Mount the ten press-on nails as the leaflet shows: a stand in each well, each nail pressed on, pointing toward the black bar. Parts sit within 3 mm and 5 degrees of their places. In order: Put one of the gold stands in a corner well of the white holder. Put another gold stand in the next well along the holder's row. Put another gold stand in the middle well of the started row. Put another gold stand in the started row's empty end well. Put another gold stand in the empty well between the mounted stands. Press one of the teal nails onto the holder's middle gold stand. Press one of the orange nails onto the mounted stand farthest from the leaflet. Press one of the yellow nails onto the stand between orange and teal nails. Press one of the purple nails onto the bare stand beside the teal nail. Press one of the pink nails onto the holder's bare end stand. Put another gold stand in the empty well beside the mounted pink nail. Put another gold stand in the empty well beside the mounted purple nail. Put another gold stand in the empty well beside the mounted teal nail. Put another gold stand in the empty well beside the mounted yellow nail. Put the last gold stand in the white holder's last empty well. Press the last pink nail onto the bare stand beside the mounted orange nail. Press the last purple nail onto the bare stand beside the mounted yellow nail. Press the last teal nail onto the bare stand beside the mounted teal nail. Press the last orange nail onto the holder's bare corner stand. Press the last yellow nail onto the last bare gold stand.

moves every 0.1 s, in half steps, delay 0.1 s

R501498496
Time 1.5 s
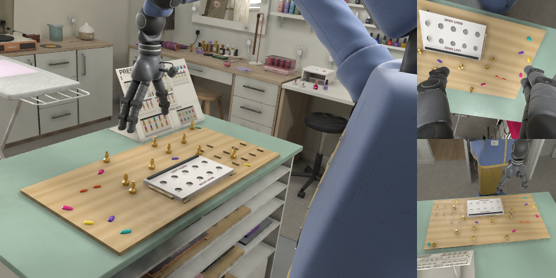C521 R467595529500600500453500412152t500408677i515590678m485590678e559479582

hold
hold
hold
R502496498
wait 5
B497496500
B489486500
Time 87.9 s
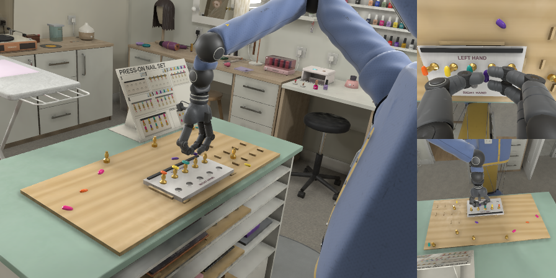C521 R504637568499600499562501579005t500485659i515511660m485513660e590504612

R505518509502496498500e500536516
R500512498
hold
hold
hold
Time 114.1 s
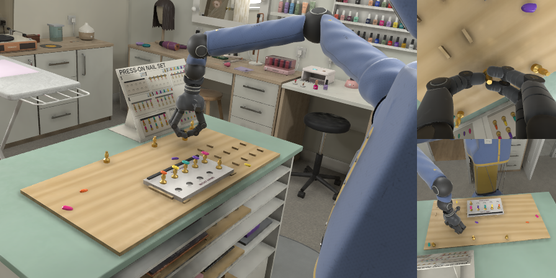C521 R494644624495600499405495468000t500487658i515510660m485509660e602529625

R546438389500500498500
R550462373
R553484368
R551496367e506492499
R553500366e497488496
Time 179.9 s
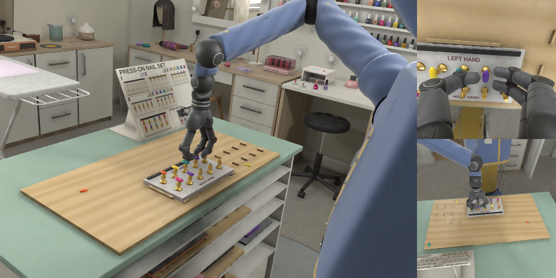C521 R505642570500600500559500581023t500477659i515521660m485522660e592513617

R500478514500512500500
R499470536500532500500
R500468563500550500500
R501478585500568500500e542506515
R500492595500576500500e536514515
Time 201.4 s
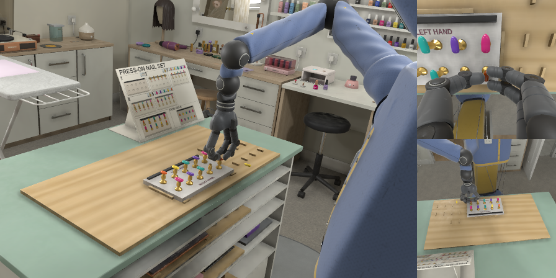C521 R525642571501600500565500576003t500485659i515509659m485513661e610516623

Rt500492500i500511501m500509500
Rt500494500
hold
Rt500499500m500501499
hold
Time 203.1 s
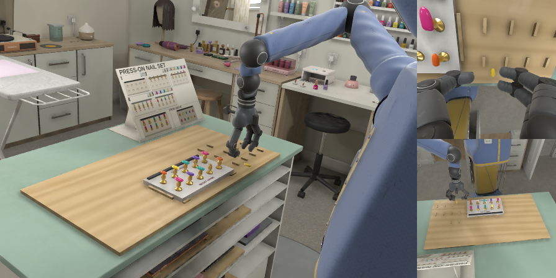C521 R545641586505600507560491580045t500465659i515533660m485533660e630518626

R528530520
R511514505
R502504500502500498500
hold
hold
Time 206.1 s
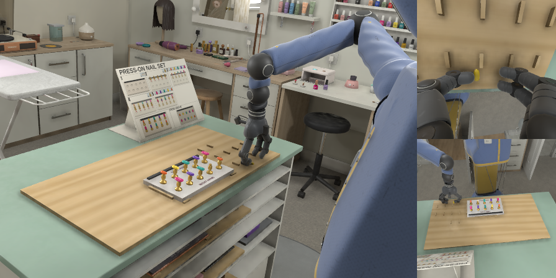C521 R558652597509599511558486580045t500465659i515533660m485533660e641528628

R495494491
hold
R499496496
hold
hold
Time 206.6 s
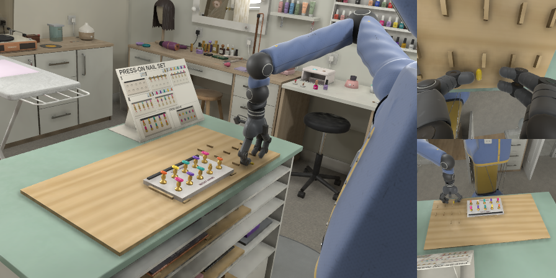C521 R557651596509599511558486580045t500465659i515533660m485533660e640527628

hold
R500490498500504500500t500507500i500491500m500492500
R500478498500514500500t500510500i500489500m500489500
R498462498500532502500t500506500i500490500
R498454498498552502500t500503500m500495500e517488496
R497464496498570502500t500501500m500498500e512490498
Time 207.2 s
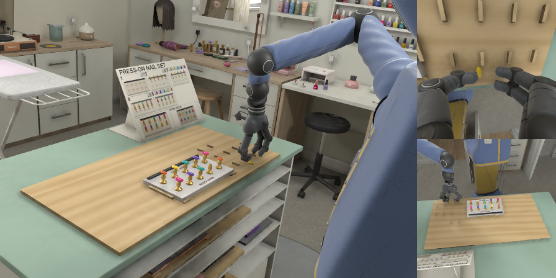C521 R557647596509599510567487573028t500473659i515524660m485524660e642526628

R497482496498580502500t500502500m500499500e508500499
R496494498498582502500t500503500e512508502
R498498498498582504500t500500499i500498499m500498499
R498498498499584504500t500502500i500499500m500499500
R498500498499584504500e524514501
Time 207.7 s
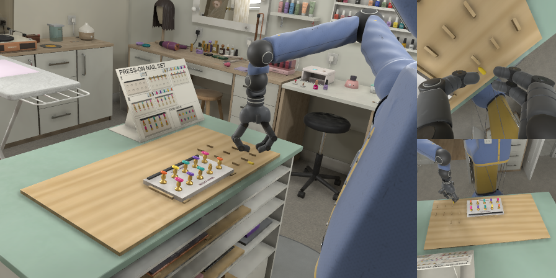C521 R557642595510600501599490510024t500476659i515522660m485522660e646526628

R497498496500582502500i500501500
R497498494502582502500m500501500
R499500496502584502500
R499500496501584504500e530520502
R499498496504584502500
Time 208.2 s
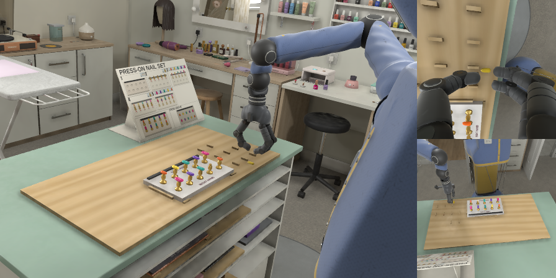C521 R556642595505600496577493436023t500477659i515522660m485522660e651531628

R499498496504584502500
R499500496504582501500e512506500
R499500494504584501500
R497498494504584501500
R497502496502580500500e498502500
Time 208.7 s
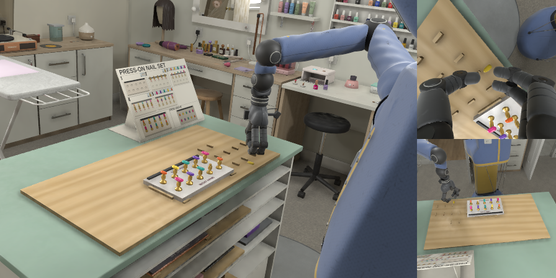C521 R556642594501600497517497401023t500477659i515522660m485522660e655533628

R497514496502574498500
R499526496502562498500
R499530496502540498500
R498526498500522500500
R498514498
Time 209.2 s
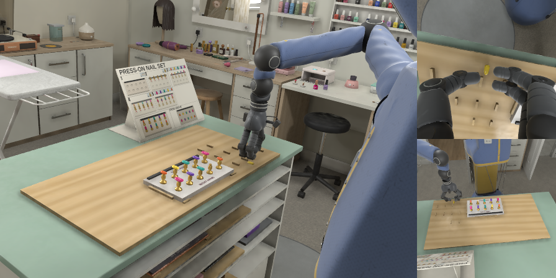C521 R555647593501600500450501413023t500477659i515522660m485522660e652534629

hold
hold
R500502498502502500500t500504500i500496500m500496500
R502506496t500505500i500495500m500495500
R502512496500502500500
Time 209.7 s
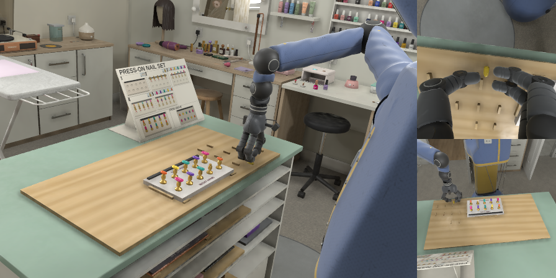C521 R555649593500600500446500416022t500477659i515522660m485522660e651535629

R501514496t500501499i500499500m500499500e500500500
R500514498t500501500i500499500m500499500
R498510498t500500499
R500508498t500501500
R500504498
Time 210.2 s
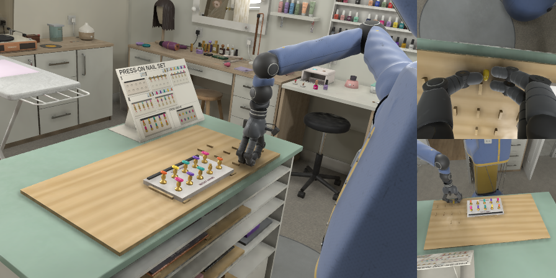C521 R556653593500600500445500416014t500481659i515518660m485518660e651536630

hold
hold
Rt500503500i500496500m500496500
Rt500504500i500495500m500495500
Rt500504500
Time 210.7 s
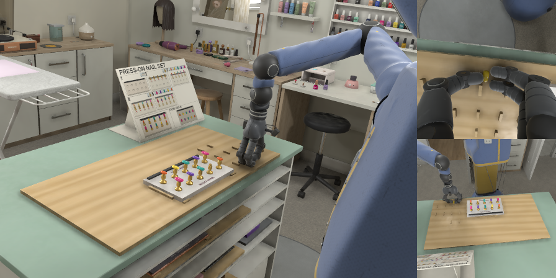C521 R556654593500600500445500416010t500483658i515516660m485516660e651536630

Rt500504500i500495500m500495500
Rt500499500i500500501m500495500
Ri500499500m500499500
Rt500501499i500499499m500499499
Rt500502499m500501499
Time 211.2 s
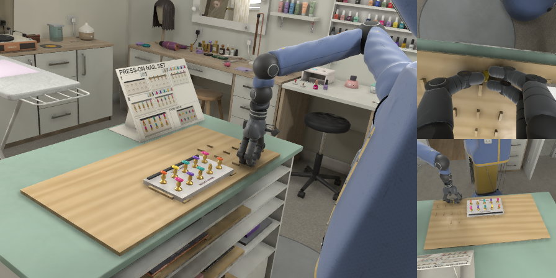C521 R556654593500600500445500416005t500484659i515513661m485511660e651536630

Rt500503499i500498499m500499499
hold
hold
R498496500t500502499
R498490498
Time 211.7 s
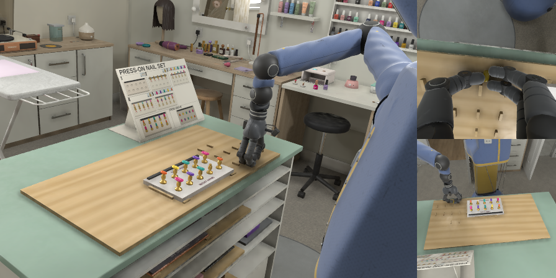C521 R556654593500600500445500416005t500485659i515513660m485512660e651536630

R498484498
R495476493
R478454479
R459432460m500499500e453450492
R431432437e411430487
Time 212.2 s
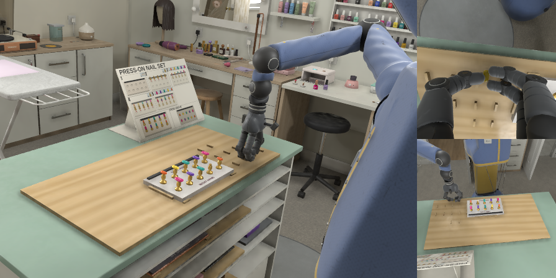C521 R554648591500600500445500416005t500485659i515513660m485512660e649534629

R408446418e377426480
R397470408e356436474
R397488406m500499499e355454469
R406502414498500500500e367472469
R419510427e389486472
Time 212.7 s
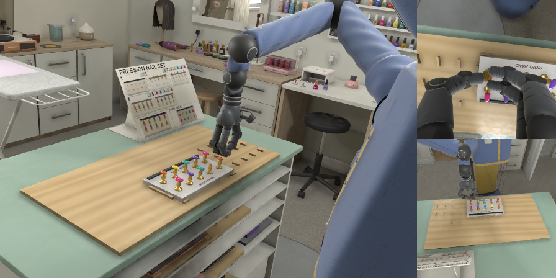C521 R527636569501600501445502416005t500485659i515513660m485512660e616515624

R448518451e428500481
R473520472
R491512489
hold
hold
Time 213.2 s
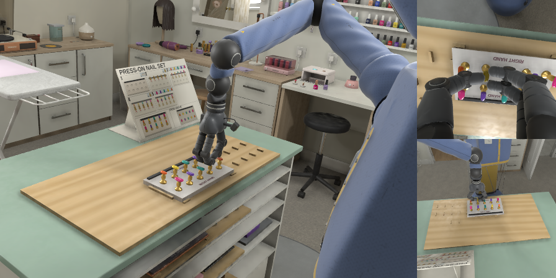C521 R517640560501600500445501416005t500485659i515513660m485512660e597514619

R500500498m500498499
R500502498500504500500t500503499i500497499
R500504500500506500500m500497499
R500506500
R500506498
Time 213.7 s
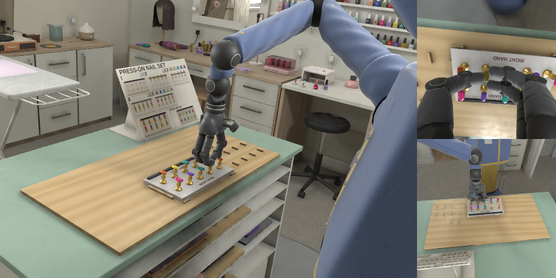C521 R517641560501600500443501418005t500485659i515513661m485512660e597515619

R500506498t500504498
R500504498
R502504498
hold
hold
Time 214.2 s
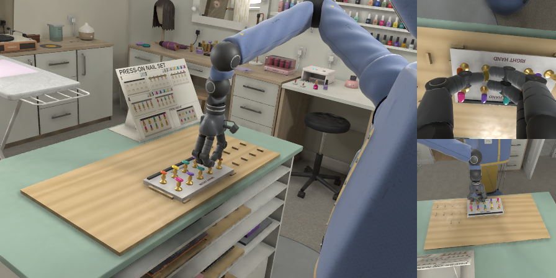C521 R517642560501600500443500418005t500485659i515513660m485512660e597516620

hold
R500498498
hold
hold
hold
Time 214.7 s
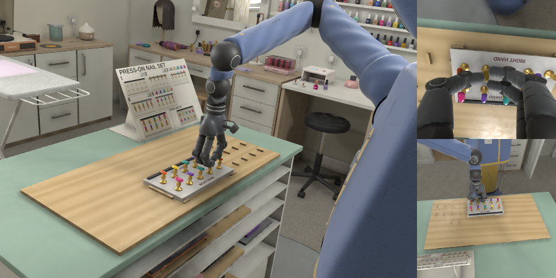C521 R517642560501600500443500418005t500485659i515513661m485512660e597516620

R500498498
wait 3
Rt500502498i500498499m500498498
Rt500501500i500499500m500499500
Rt500499500i500501500m500501500
Rt500497500i500503500m500503500
Rt500496500i500504500m500504500
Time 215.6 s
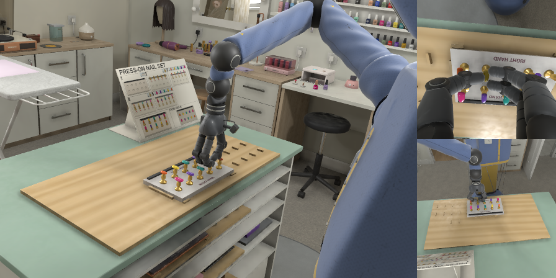C521 R517642560501600500443500418005t500485659i515513661m485512660e597516620

Rt500496500i500505500m500506500
Rm500504500
hold
Rt500497500i500503500m500504500
R498492498t500488502i500511500m500512500
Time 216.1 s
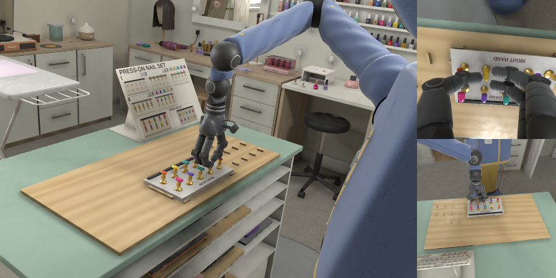C521 R517642560501600500443500418015t500481659i515518661m485518660e597516620

R490478497t500482503i500519504m500520504
R464448497t500481510i500525517m500525517
R436424496t500478516i500519515m500519515
R412418495t500485513e452450462
R406424494i500507504m500507504e447450457
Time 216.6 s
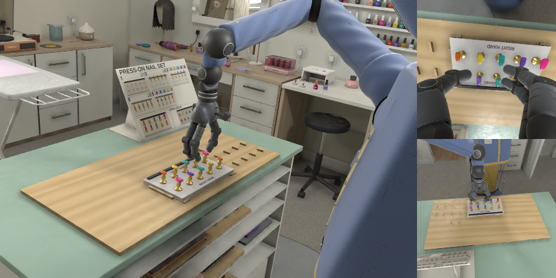C521 R507630560501600500443500418068t500454672i515545676m485545675e594511617

R432450495t500497502i500505502
R464478497
R488492498
Rt500499500
hold
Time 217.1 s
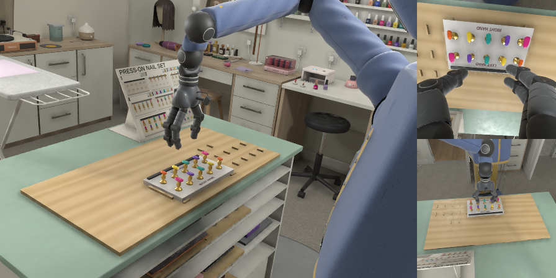C521 R494621560501600500443501418079t500449677i515550678m485551678e585504610

hold
hold
R500498498
hold
hold
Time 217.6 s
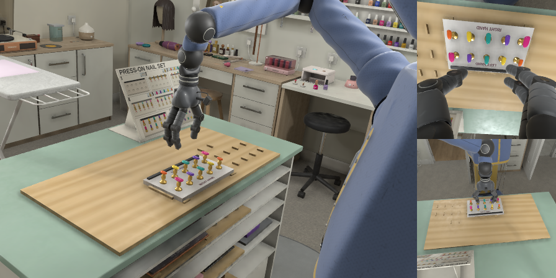C521 R494621560501600500443501418080t500448677i515550678m485551678e585504610

hold
hold
hold
hold
hold
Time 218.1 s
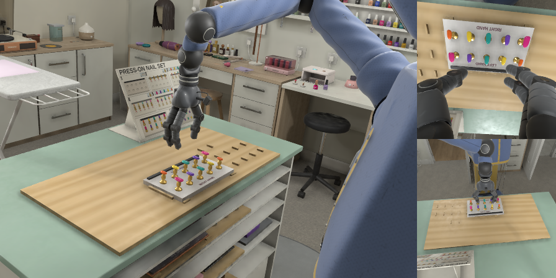C521 R494621560501600500443501418080t500448677i515550678m485551678e585504610

done
